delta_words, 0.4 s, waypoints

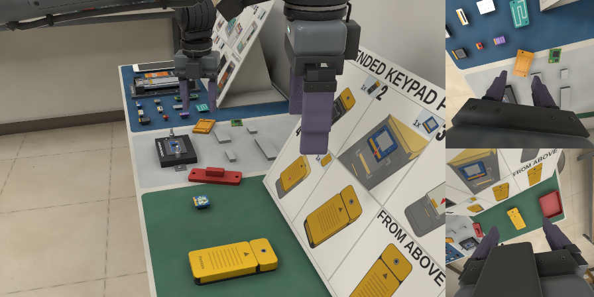R 92 227 477, 0 100 0, -2 0 -100, 94. L -64 409 968, 0 100 0, 98 0 -18, 52. Base. Camera 475, -1 48 88, 100 2 0

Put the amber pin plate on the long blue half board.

R right 0 L right 7 down 21 away 15 cw 3 B500500500
